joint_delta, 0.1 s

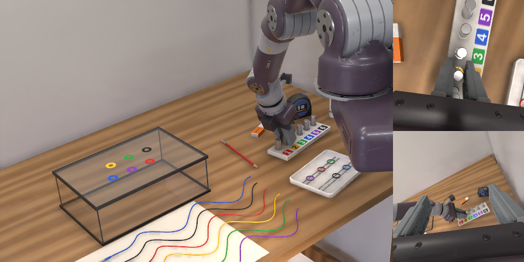R joints -9 2 58 96 -48 -52 -139, 500 10 395, 63 69 -37, 59 -73 -36, 94. L joints 17 66 62 19 49 29 78, 536 251 32, 31 -28 -91, -67 -74 0, 19. Torso joints 831. Camera -928 407 864, 88 5 -48, 1 -100 -7

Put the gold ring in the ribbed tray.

L500494501504498501502497
